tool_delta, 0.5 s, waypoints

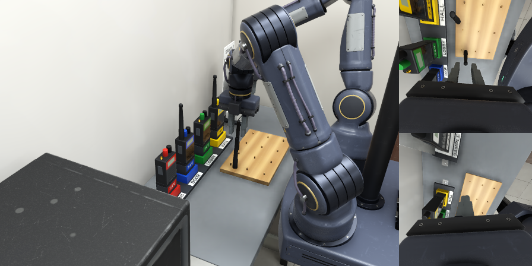R 182 591 1223, 0 100 0, 99 0 -11, 0. L 119 611 1020, 0 100 0, 90 0 -44, 27. Base. Camera 763, 0 52 86, 100 -1 0

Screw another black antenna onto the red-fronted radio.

R500500500500500500501 L500501550 B500500500
